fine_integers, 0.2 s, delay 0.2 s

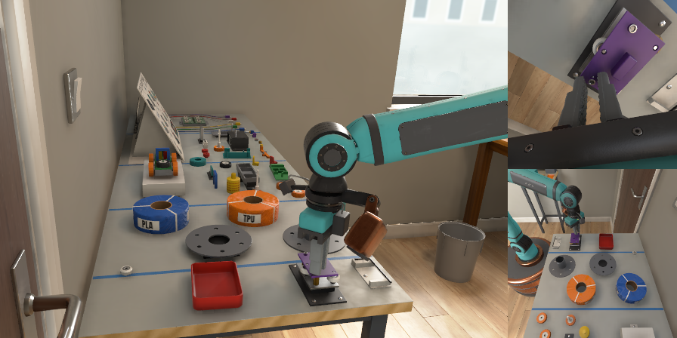R 611 -83 64, 0 0 -100, -59 -81 0, 14. Base. Camera 818 615 494, -11 -94 -32, -99 10 4
61071,-8301,6444,-29865,9678,7,1432,0,0,0

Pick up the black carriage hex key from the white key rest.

61105,-8268,7162,-27376,15374,23,1432,0,0,0
